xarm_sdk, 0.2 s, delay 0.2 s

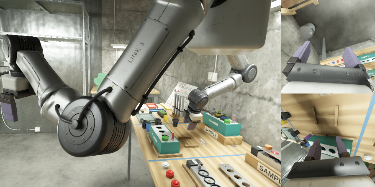R 116 -318 1023, 22 -34 -91, -55 73 -41, 45. L 495 294 1194, 8 -7 -99, 10 -99 7, 94. Base. Camera -4 612 1345, 40 -90 -18, -91 -41 4
right.set_servo_cartesian([115.6, -318.4, 1023.3, -156.1, -1.4, -143.4])
right.set_gripper_position(403)
left.set_servo_cartesian([495.2, 293.6, 1194.1, 175.7, -4.3, 6.0])
left.set_gripper_position(850)
base.move(0.0, 0.0, 0.0)

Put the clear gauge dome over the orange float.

right.set_servo_cartesian([73.7, -363.1, 1002.6, -154.8, -24.6, -105.0])
left.set_servo_cartesian([495.2, 293.9, 1194.3, 175.7, -4.3, 6.0])
base.move(0.0, -0.1, 0.0)
